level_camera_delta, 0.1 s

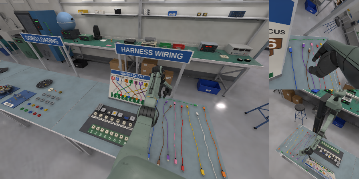R 245 608 582, -12 94 -33, 92 23 32, 11, tips 20 35 148, 20 78 150, 8 52 90, -13 48 80. Base. Head -68 42. Camera 1579, 0 67 74, 100 0 0

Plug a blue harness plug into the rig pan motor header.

R499506505498467511500t500500500i500500500m500500500r500500500 E500500
